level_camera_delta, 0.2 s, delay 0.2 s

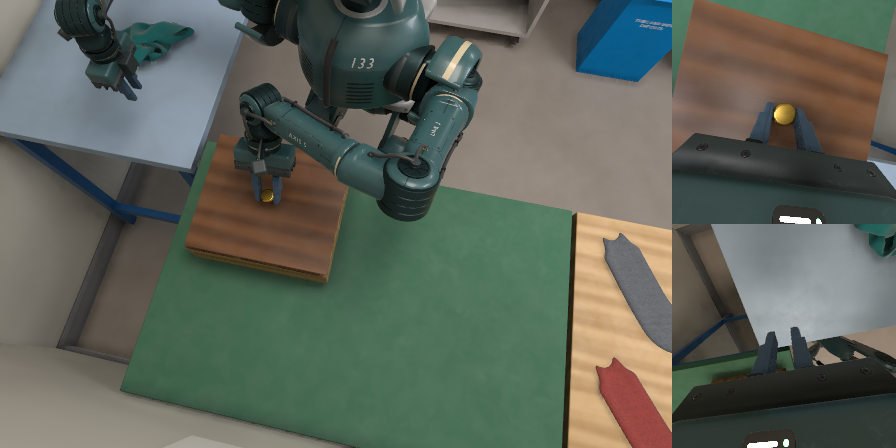R -450 808 589, 0 100 0, 20 0 98, 20. L -146 839 351, -6 89 -45, -98 4 20, 29. Base. Camera 961, 0 95 32, 100 0 0

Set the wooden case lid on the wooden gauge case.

R500500500 L500504500501500500471 B500500500
